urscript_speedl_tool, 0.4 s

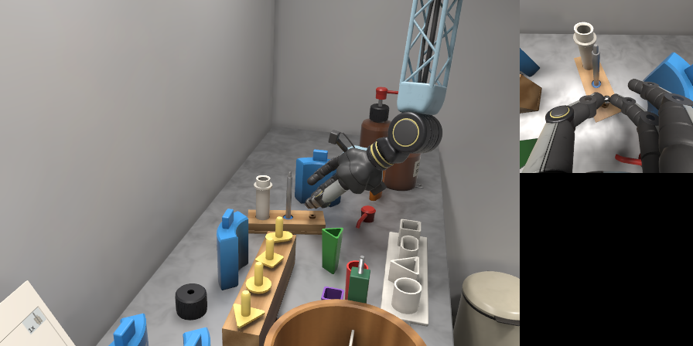R 137 539 1030, -62 70 34, 42 -6 90, 10, tips 0 -17 177, 30 45 178, 0 16 179, -30 63 178. Base. Camera 623, 0 42 91, 100 -1 0

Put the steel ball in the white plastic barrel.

speedl(in_tool([0.203, -0.023, -0.087, 0.05, 0.07, -0.05]), a=5)
rq_move(255)
set_thumb([0.000, 0.000, 0.000])
set_index([0.000, 0.000, 0.000])
set_middle([0.000, 0.000, 0.000])
set_ring([0.000, 0.000, 0.000])
set_base([0.000, 0.000, 0.000])
